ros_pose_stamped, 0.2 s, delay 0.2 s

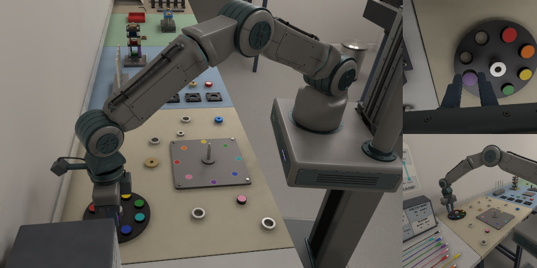R 592 394 910, -1 0 -100, 17 -99 0, 24. Base. Camera 414 880 1490, 0 -81 -58, -100 -3 5
pose: {position: {x: 0.5920, y: 0.3945, z: 0.9103}, orientation: {x: 0.996, y: 0.087, z: -0.006, w: 0.002}}
gripper: {position: 0.0237}
base: {forward: 0.0000, left: 0.0000, turn_left: 0.000}

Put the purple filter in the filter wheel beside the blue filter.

pose: {position: {x: 0.6123, y: 0.4034, z: 0.8994}, orientation: {x: 0.996, y: 0.087, z: -0.003, w: -0.002}}
gripper: {position: 0.0000}
